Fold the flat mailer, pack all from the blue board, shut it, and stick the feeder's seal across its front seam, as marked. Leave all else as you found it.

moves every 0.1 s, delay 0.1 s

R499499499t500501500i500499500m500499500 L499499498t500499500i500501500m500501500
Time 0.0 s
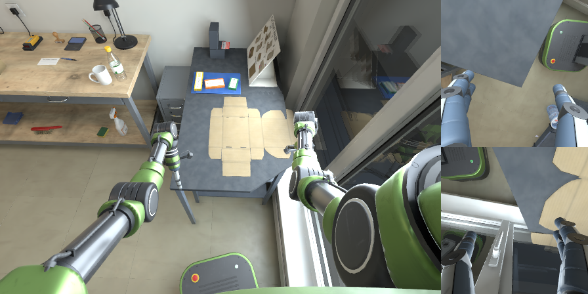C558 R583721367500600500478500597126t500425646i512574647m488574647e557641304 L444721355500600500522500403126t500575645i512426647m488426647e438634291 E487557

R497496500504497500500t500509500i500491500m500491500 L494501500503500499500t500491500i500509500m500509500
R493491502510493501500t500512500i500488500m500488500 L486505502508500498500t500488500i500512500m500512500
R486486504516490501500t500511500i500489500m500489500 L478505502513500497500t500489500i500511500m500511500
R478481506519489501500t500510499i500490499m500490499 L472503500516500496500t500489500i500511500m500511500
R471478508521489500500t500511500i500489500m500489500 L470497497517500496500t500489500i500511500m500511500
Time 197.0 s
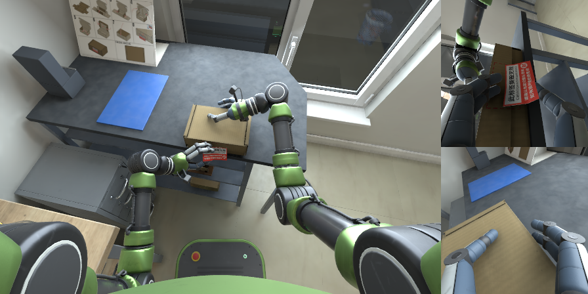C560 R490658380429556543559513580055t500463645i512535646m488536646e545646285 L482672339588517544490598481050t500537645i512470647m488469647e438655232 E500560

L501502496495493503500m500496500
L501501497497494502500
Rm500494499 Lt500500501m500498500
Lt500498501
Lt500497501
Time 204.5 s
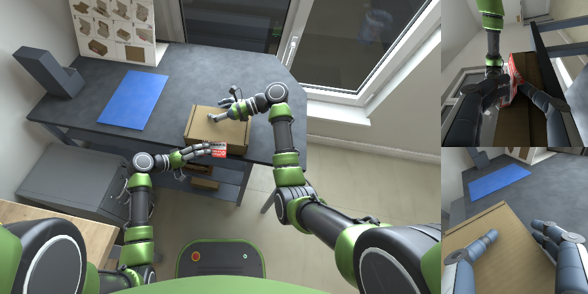C560 R490658380429556543559513580055t500463645i512535646m488536647e545646285 L481668341595487527506597525016t500517645i512484647m488484647e439656236 E500560

hold
hold
hold
L500501499501500504500
L500502500501500507500
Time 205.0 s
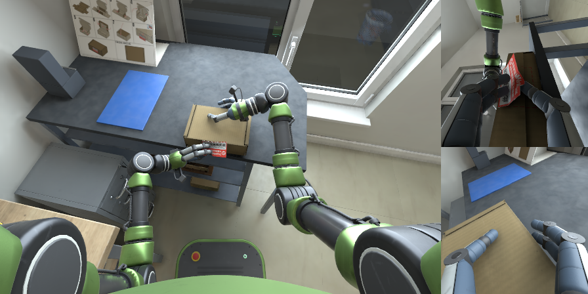C560 R490658380429556543559513580055t500463645i512535646m488536647e545646285 L481668341595488527506597524016t500517645i512484647m488484647e439656236 E500560

L500503500501500510500
L500503500501500510500
L500502499501500508500
Rt500506500 L500502499
Lt500501500
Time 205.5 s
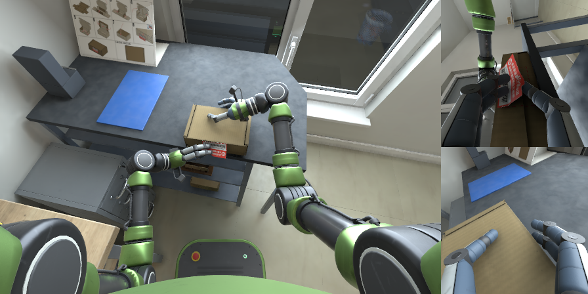C560 R490658380429556543559513580055t500463645i512535646m488536647e545646285 L481669341596497527496597525016t500517645i512484647m488484647e439655236 E500560

hold
hold
hold
hold
Rt500507499
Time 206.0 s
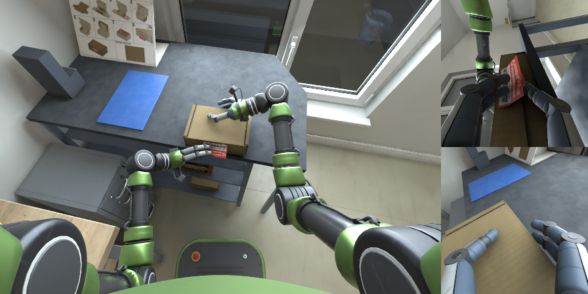C560 R490658380429556543559513580055t500463646i512535646m488536647e545646285 L481670341596499527494597525016t500518645i512484647m488484647e439655236 E500560

Lt500499500
hold
hold
hold
hold
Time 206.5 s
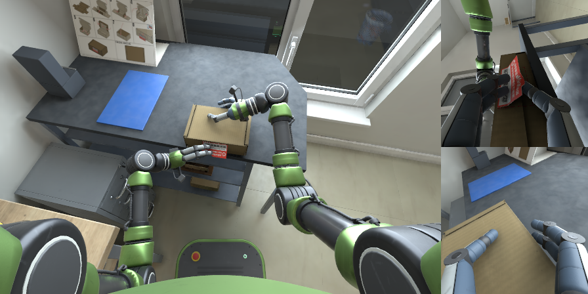C560 R490658380429556543559513580055t500463645i512535646m488536647e545646285 L481670341596499527494597525016t500517645i512484647m488484647e439655236 E500560

L500500500
L500501501
L500501502498499500500
L500500503495497501500
L501499503492496501500
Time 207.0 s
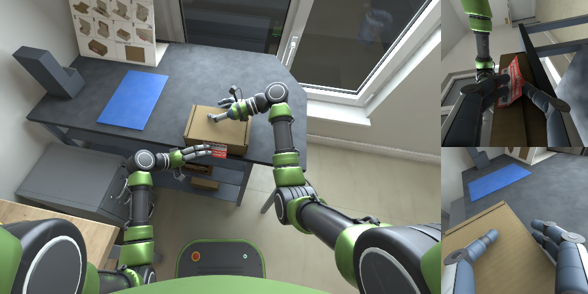C560 R490658380429556543559513580055t500463645i512535646m488536647e545646285 L481670342596499527494597525016t500517645i512484647m488484647e439656236 E500560

L501498503491495502500
hold
hold
hold
Rt500506500 L500500503499499500500
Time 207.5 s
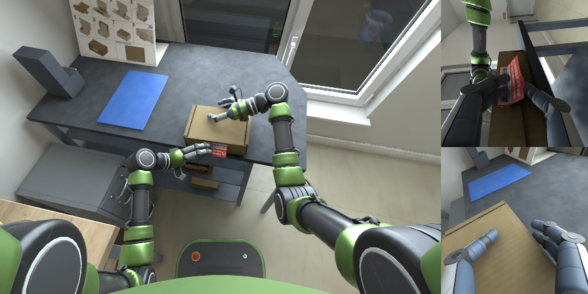C560 R490658380429556543559512580054t500464645i512535646m488536647e545646286 L481670342595503532491598516016t500517645i512484647m488483646e438656236 E500560

hold
Lm500501500
Lm500502500
Lt500501500
Rm500491498
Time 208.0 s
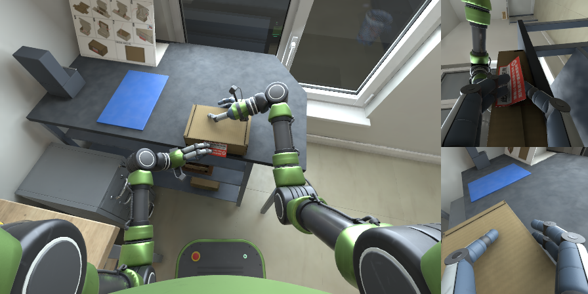C560 R490658380429556543559513580054t500464646i512535646m488536647e545646286 L481670342595504532491598516016t500517645i512484647m488483647e438656236 E500560

Lm500503500
hold
L501499502498498500500t500503500i500497500m500500501
Rt500505499 L501499501493494501500t500504500m500499500
L501500500489491502500t500507500i500495500m500496500
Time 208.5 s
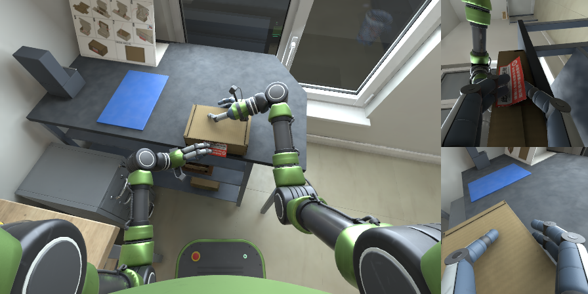C560 R490658380429556543559513580054t500464646i512535646m488536646e545646286 L481670342595503532491598515017t500518645i512484647m488483647e438656236 E500560

Rm500490499 L501501499486489502500t500507501m500495500
Rt500505500 L501501499485490502500t500510501i500495500m500492501
L501501499486491501500t500508501m500490502
L501501499487493501500t500510500i500495500m500486502
Rt500505500 L501501499487494501500t500508500m500486502
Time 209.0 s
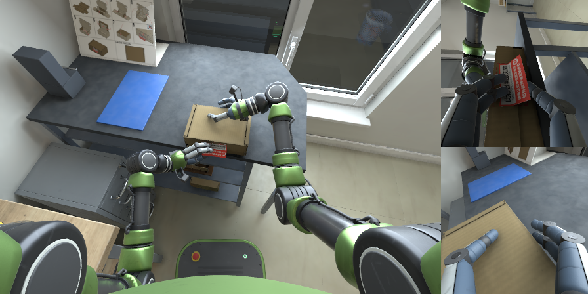C560 R490658380429556543559513580054t500464645i512535646m488536647e545646286 L481670342590511541488599499028t500525646i512478647m488482645e438655233 E500560

L501501499488494502500t500509500i500495500m500483502
L501501499489495502500i500496500m500485502
L501501499490495501500t500506500i500495500m500484501
L501501499491495501500i500496500m500484501
L501500499492495501500t500505499i500495500m500482501
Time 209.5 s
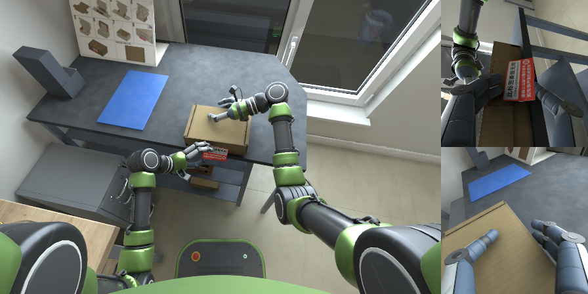C560 R490658380429556543559513580054t500464646i512535646m488536647e545646286 L481671341587520545487598483047t500536646i512472647m488472646e438655233 E500560

L501500499494496501500t500503499m500483501
Rt500504499 L501500500495496501500t500501499m500484501
Lt500499500m500485501
Rm500490498 Lt500498500
Rt500504500 Lt500497501
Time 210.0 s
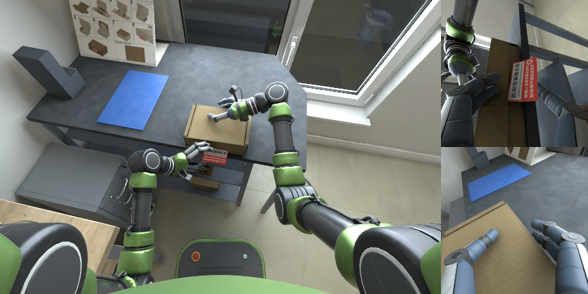C560 R490658380429556543559513580055t500464645i512535646m488536647e545646286 L481672339584525548487596474056t500539645i512467647m488465646e438655232 E500560

Lt500497501m500487502
Lt500497501m500488502
hold
Lt500498500
L501498503m500489502
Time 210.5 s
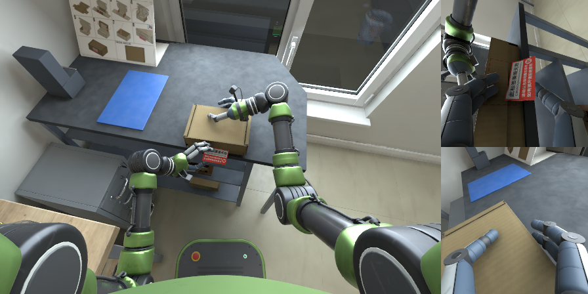C560 R490658380429556543559512580055t500463645i512535646m488536647e545646286 L481672339584525548487595473053t500535646i512467647m488465646e438655232 E500560

hold
hold
Lm500489502
Lt500498500i500501500m500491502
L501499498t500497499i500502499m500499500
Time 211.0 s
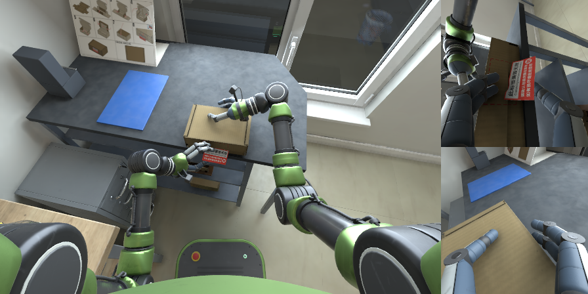C560 R490658380429556543559512580055t500464645i512535646m488536647e545646286 L481672339584525548487596473051t500534646i512467647m488465647e438655232 E500560

L500500491t500490498i500507499m500507499
L499499485504503499500t500484495i500513497m500513497
L497495481511507499500t500476491i500519495m500521494
Rt500505500 L497490484517510498500t500483494i500514496m500515496
Rm500491499 L497486490521512497500t500492497i500507498m500507498
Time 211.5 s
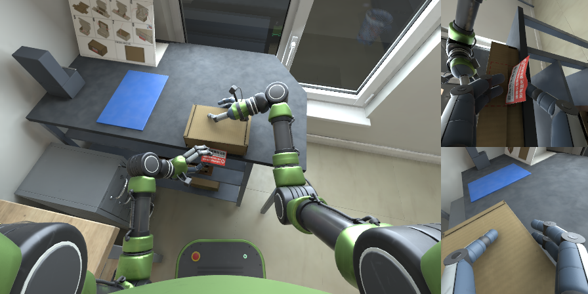C560 R490658380429556543559513580055t500463645i512535646m488535646e545646285 L481672336585523547487596477023t500518641i512479644m488477644e438654228 E500560

L499486497523513497500t500497501i500506500m500505500
L499488503524514497500t500516508i500492504m500492504
L500492507524514497500t500510507i500493504m500494504
L500497511523514497500t500502503i500498502m500499502
L500500510519511497500t500491497i500505499m500506499
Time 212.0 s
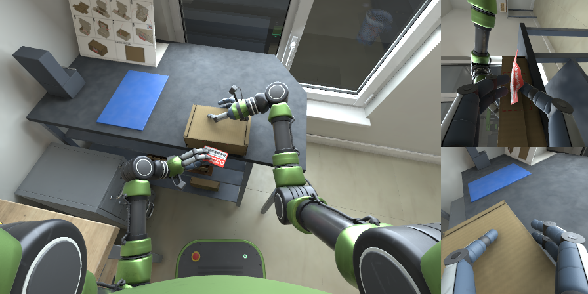C560 R490658380429556543559513580055t500463646i512535646m488535647e545646286 L481667334593507536490599508021t500519644i512482645m488480645e439654228 E500560

Li500507498m500507498
L499501503t500507502i500497501m500498501
Lt500512504
L500500500t500513504
Lt500508502
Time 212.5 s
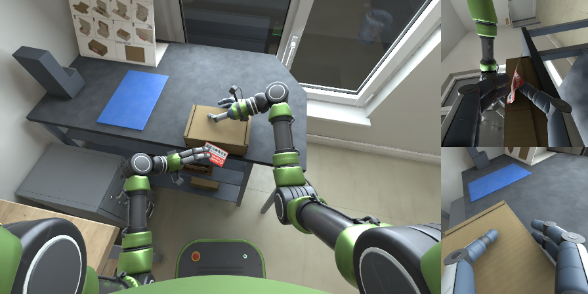C560 R490658380429556543559513580055t500463646i512535646m488535647e545646285 L480667337596499527494597525019t500519645i512483646m488482646e439655232 E500560

hold
Rm500492499
Rt500506500 Lt500499500
Lt500498500
Lt500497500
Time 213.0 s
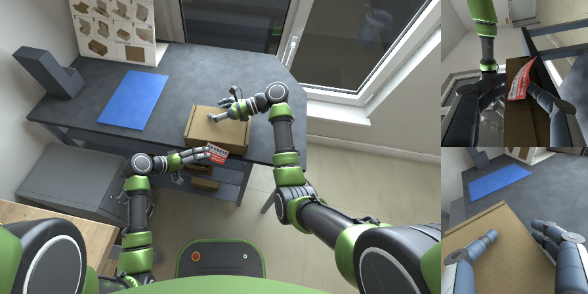C560 R490658380429556543559513580055t500463646i512535646m488535647e545646285 L481667337596499527494597525029t500526647i512480646m488481646e439655232 E500560

hold
Lt500497499
hold
Lt500497499
hold
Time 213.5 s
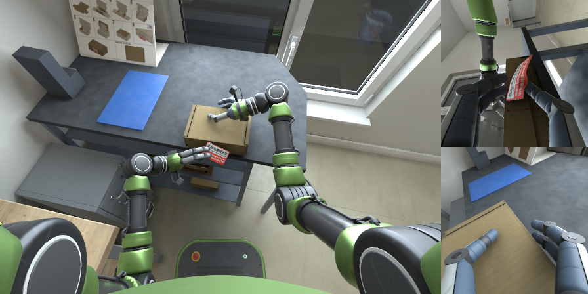C560 R490658380429556543559513580055t500463646i512535646m488535647e545646286 L481667337596499527494597525025t500522646i512480646m488481646e439655232 E500560

hold
hold
hold
L499497496502496496500t500498499i500501500m500501500
L499495493503491492500t500493498i500505499m500505499
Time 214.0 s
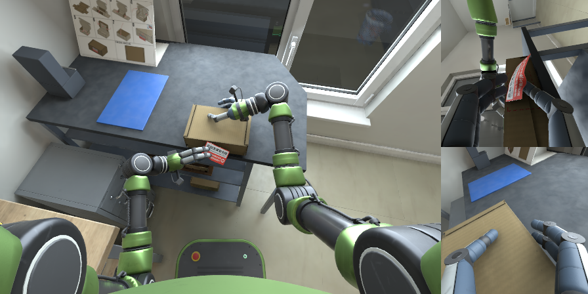C560 R490658380429556543559513580055t500463646i512535646m488535647e545646286 L481667337596499527494597525023t500520645i512480646m488481646e439655232 E500560

L499492492504487488500t500487495i500509497m500510497
L499489494505485487500t500485494i500511496m500512496
L500489499505484486500t500505502i500498501m500497501
Rt500506499 L501490504505485487500t500512505i500494503
L501495508503489490500t500515506
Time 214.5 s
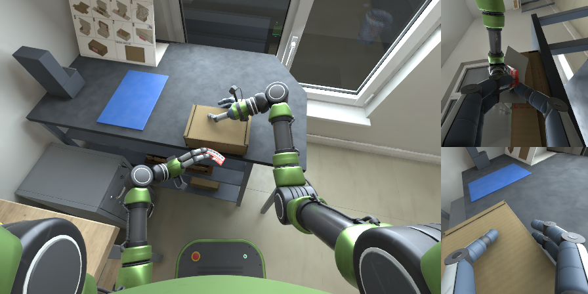C560 R490658380429556543559513580055t500463646i512535646m488535647e545646286 L480663336590485541503595530002t500508641i512489644m488490644e440653222 E500560

L501500511t500510503
L501505511498497498500
L501509510495499500500
L501512508492500501500t500501500
Rm500492498 L501514505490500501500t500499500
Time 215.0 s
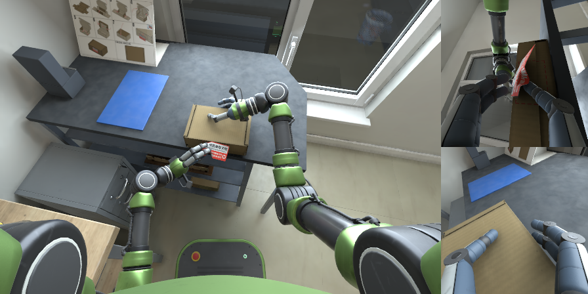C560 R490658380429556543559513580055t500463645i512535646m488535647e545646286 L481663340584477549508595531025t500524647i512482647m488482646e440653221 E500560

L501515503491500501500t500497499
L500515501493500501500t500496499
L500511501t500496499
L500506500498500501500t500497499
Rt500506500m500492499 Lt500497499
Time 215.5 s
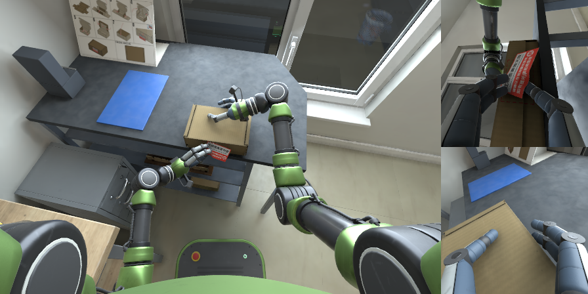C560 R490658380429556543559513580055t500463645i512535646m488536646e545646286 L481669341584483551507598521022t500521646i512482647m488482646e439653223 E500560

hold
hold
hold
hold
L500500494
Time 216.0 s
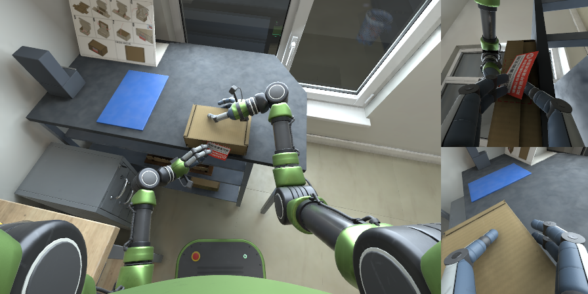C560 R490658380429556543559513580055t500463646i512535646m488536646e545646286 L481670341584484551506598520019t500519645i512482647m488482646e439653223 E500560

L499500489
L498499484
L497499481
L497498479
L497497480
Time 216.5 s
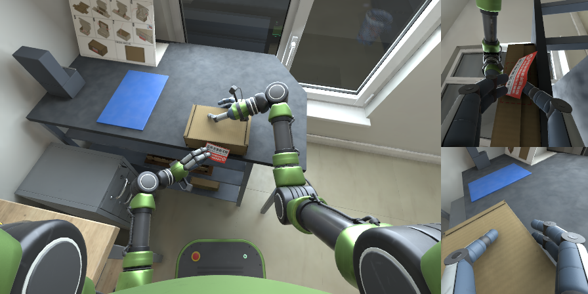C560 R490658380429556543559513580055t500463646i512535646m488536646e545646286 L480669337584484551506598520019t500519645i512482647m488482646e440653220 E500560

L498497485t500501500
L499498491
hold
hold
Lt500500501
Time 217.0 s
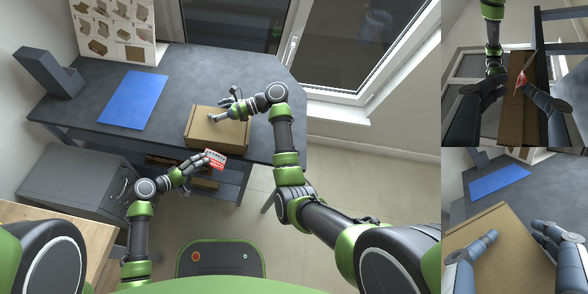C560 R490658380429556543559513580055t500463646i512535646m488536646e545646286 L479669332584484551506598520020t500519645i512482647m488482646e441651215 E500560

hold
hold
hold
Rm500491499
hold
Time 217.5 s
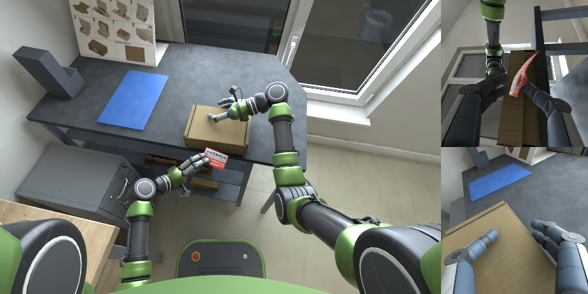C560 R490658380429556543559513580055t500463646i512535646m488536646e545646286 L479669332584484551506598520020t500519646i512482647m488482646e441651215 E500560

Lt500499499
Rm500491499
hold
hold
hold
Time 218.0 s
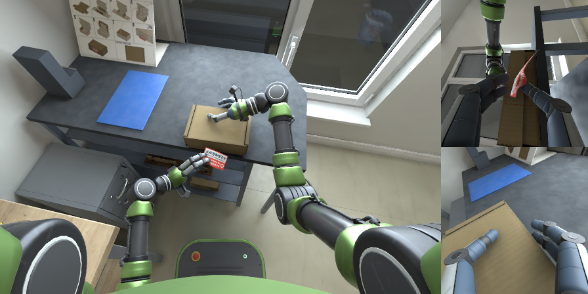C560 R490658380429556543559513580055t500463646i512535646m488535647e545646286 L479669332584484551506598520019t500518645i512482647m488482646e441651215 E500560

Lt500501500
hold
Rt500506499
hold
L500497498501498498500
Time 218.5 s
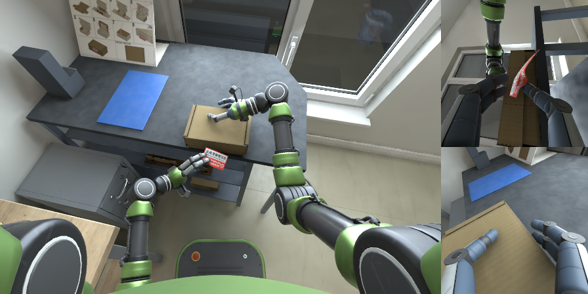C560 R490658380429556543559513580055t500463646i512535646m488535647e545646286 L479669332584484551506598520020t500519645i512482647m488482646e441651215 E500560

L500493496504496494500
L500489495507493490500
Rm500492500 L500486495510491487500
L500484498510490486500
Rt500506500 L500483501511490485500
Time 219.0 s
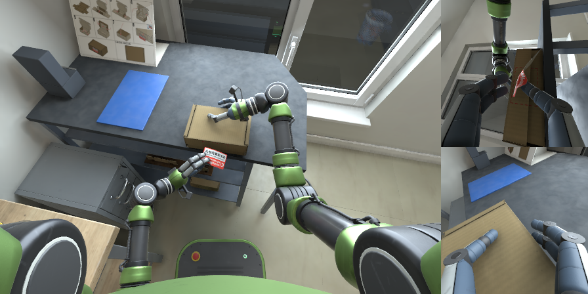C560 R490658380429556543559513580055t500463645i512535646m488535647e545646286 L479666331580474555513596526020t500519645i512482647m488482646e441650211 E500560

Rm500492499 L500487503509492488500
L500492503506494492500
hold
hold
Rm500492498 L500499500500500499500
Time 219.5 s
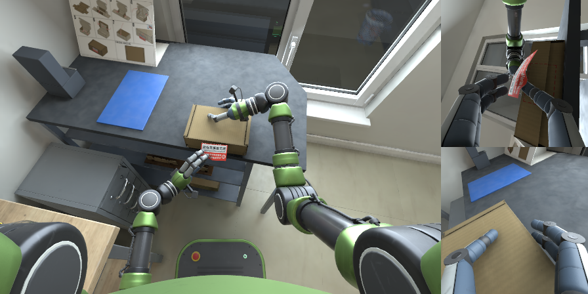C560 R490658380429556543559513580055t500463646i512535646m488535647e545646286 L479661332569458559523590538020t500519645i512482647m488482646e438649209 E500560

hold
hold
hold
Lt500500501
hold
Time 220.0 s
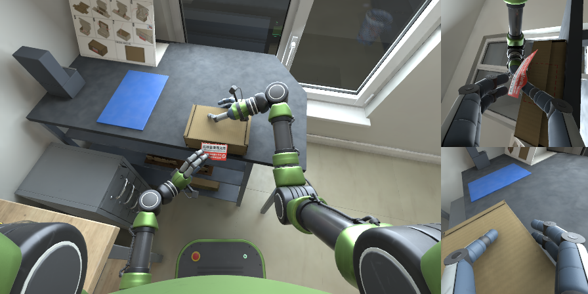C560 R490658380429556543559513580055t500463646i512535646m488535647e545646286 L479661332569457559524590538020t500519645i512482647m488482646e438649209 E500560

hold
hold
Rt500507499
Lt500499499
Rm500493498 L499498502
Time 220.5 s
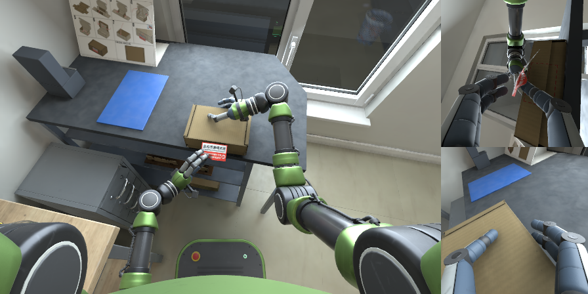C560 R490658380429556543559513580055t500463645i512535646m488535647e545646286 L479661332569457559524590538020t500519646i512482647m488482646e438649209 E500560

L499496508
Rt500507500 L499496513499500500500
Rm500492499 L501498517498500501500
L502502517496500501500t500501500
L502507515493500501500
